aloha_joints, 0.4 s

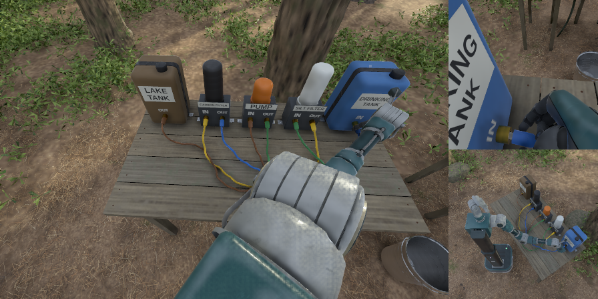R joints -14 34 106 69 6 -71 70, -61 -812 870, 52 -38 -77, -84 -40 -37, 8, tips 5 33 121, 15 66 125, 7 45 63, -10 43 56, -22 42 51. Torso joints 751. Base. Head -53 56. Camera 92 -64 1460, 34 -44 -83, -80 -60 0
[-0.242, 0.596, 1.848, 1.199, 0.112, -1.244, 1.217, 0.08, 0.005, 0.033, 0.121, 0.015, 0.066, 0.125, 0.007, 0.045, 0.063, -0.010, 0.043, 0.056, -0.022, 0.042, 0.051, 0.751, 0.000, 0.000, 0.000, -0.924, 0.976]

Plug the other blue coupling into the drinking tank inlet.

[-0.243, 0.595, 1.849, 1.200, 0.113, -1.244, 1.216, 0.26, 0.014, 0.019, 0.124, 0.015, 0.074, 0.125, 0.007, 0.044, 0.072, -0.010, 0.040, 0.064, -0.021, 0.040, 0.058, 0.751, 0.000, 0.000, -0.002, -0.924, 0.976]
